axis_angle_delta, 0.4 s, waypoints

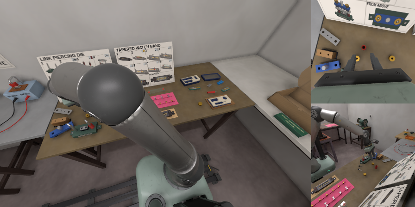R 464 446 115, 41 15 -90, 32 -95 -1, 43. Base. Camera 6 133 585, 60 -14 -79, -23 -97 0

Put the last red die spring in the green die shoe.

position: 3.3 0.9 -4.5; rotation: -0.14 -0.09 -0.99 2.3
base: 0.0 0.0 0.0
